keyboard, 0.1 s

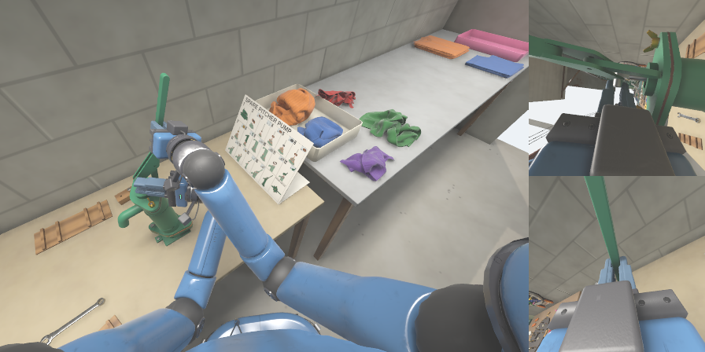R -259 337 427, -66 15 74, 71 46 54, 13. L -332 465 344, -98 -21 -2, -21 97 -15, 14. Base. Camera 786, 0 78 63, 100 0 0

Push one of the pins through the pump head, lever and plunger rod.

R> x13 L> x5
